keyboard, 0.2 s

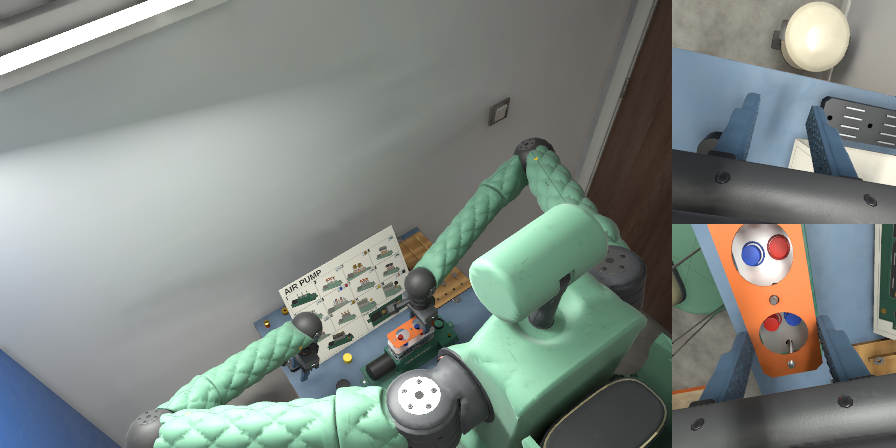R 101 1480 833, 0 100 0, -54 0 84, 55. L -264 1512 709, -23 96 -14, -53 0 85, 42. Base. Camera 1636, -8 76 64, 99 10 0

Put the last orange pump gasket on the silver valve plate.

R> f16 x3
